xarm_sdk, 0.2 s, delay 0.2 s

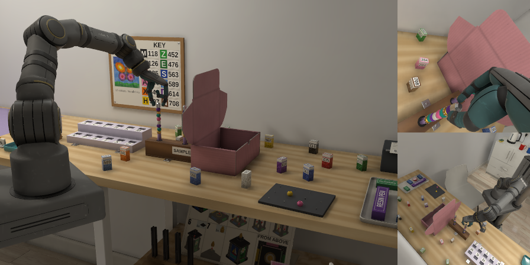R 518 252 187, 0 1 -100, 80 -60 0, 11, tips 14 22 104, 13 54 106, 6 37 59. Base. Camera -170 -1005 498, 54 80 -28, 83 -56 -1
arm.set_servo_cartesian([518.4, 252.2, 186.8, -179.8, -0.3, 53.1])
arm.set_gripper_position(111)
arm.move_thumb(13.8, 22.5, 104.1)
arm.move_index(13.3, 53.8, 105.6)
arm.move_middle(5.6, 37.4, 59.5)
base.move(0.0, 0.0, 0.0)

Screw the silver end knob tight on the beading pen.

arm.set_servo_cartesian([518.4, 252.0, 196.2, -179.8, -0.3, 53.1])
arm.set_gripper_position(178)
arm.move_thumb(13.0, 17.0, 104.1)
arm.move_index(12.9, 61.5, 105.2)
arm.move_middle(5.6, 36.4, 62.5)
base.move(-0.1, 0.0, 0.0)
